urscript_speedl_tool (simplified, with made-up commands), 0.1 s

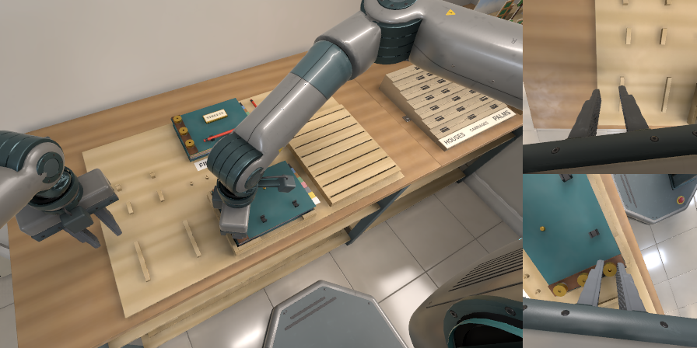R -14 616 245, 0 100 0, -9 0 -100, 23. L -282 574 206, 0 100 0, 80 0 60, 33. Base. Camera 695, 5 84 53, 100 -6 0

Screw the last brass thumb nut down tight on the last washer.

right: speedl(in_tool([-0.007, 0.000, 0.001, 0.00, 0.01, 2.09]), a=5)
right: rq_move(227)
left: speedl(in_tool([0.000, 0.000, 0.000, 0.00, 0.00, 0.00]), a=5)
left: rq_move(190)
set_base([0.000, 0.000, 0.00])
